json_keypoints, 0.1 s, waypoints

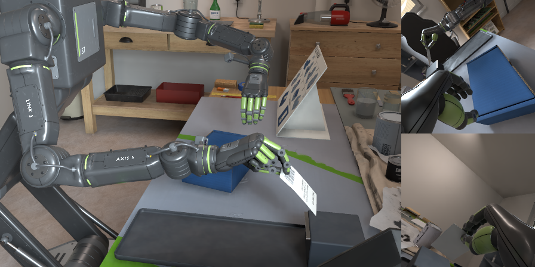R 639 -355 920, 86 -5 -50, 50 -3 86, 0, tips 17 42 123, 23 52 125, 7 50 124, -10 43 56, -22 42 51. L 557 84 868, -2 -8 -100, 14 99 -8, 32, tips 15 -24 124, 21 -70 126, 4 -70 125, -13 -71 121, -27 -73 109. Base. Camera 567 -1153 1324, -12 92 -38, 99 13 0
{"right": {"points": [535.0, -348.7, 980.6, 633.5, -354.9, 911.7, 643.5, -355.5, 929.0], "thumb": [16.8, 42.2, 122.8], "index": [23.4, 51.7, 125.1], "middle": [6.7, 50.5, 124.4], "ring": [-10.1, 43.4, 56.4], "little": [-21.8, 41.9, 51.1]}, "left": {"points": [559.8, 93.0, 987.3, 560.9, 109.4, 865.7, 553.9, 58.3, 869.7], "thumb": [14.8, -23.6, 124.2], "index": [21.0, -70.3, 125.5], "middle": [4.2, -70.2, 125.3], "ring": [-12.6, -71.2, 121.3], "little": [-27.0, -72.9, 109.2]}, "base": [0.0, 0.0, 0.000]}

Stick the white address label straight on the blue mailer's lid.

{"right": {"points": [486.0, -267.3, 979.6, 584.0, -272.7, 909.9, 594.6, -273.3, 927.9], "thumb": [19.4, 73.1, 105.8], "index": [19.4, 35.7, 117.1], "middle": [4.4, 35.8, 115.5], "ring": [-10.3, 42.6, 56.8], "little": [-21.5, 42.0, 51.1]}, "left": {"points": [558.2, 93.0, 987.8, 560.0, 109.3, 866.2, 553.4, 58.1, 870.3], "thumb": [15.1, -24.5, 124.1], "index": [20.9, -70.3, 125.7], "middle": [4.2, -70.4, 126.0], "ring": [-12.6, -71.1, 121.3], "little": [-27.0, -72.7, 109.1]}, "base": [-0.3, 0.3, -0.001]}
